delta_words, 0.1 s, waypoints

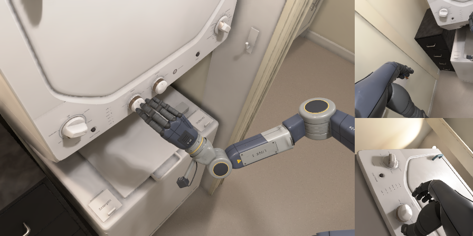R -41 618 443, -74 0 67, -32 -88 -34, 67, tips 15 6 124, 21 88 126, 4 87 125, -13 88 122, -27 88 110. L 212 421 62, 0 100 0, 100 0 3, 96, tips 15 12 123, 21 -106 124, 4 -106 125, -13 -107 122, -28 -104 102. Camera 1913, 5 82 57, 100 -6 0

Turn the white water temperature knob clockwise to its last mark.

R left 16 up 2 away 18 tipaway 0 close 13t500507500i500495500m500491500r500492500l499499500 L away 1 tipaway 0
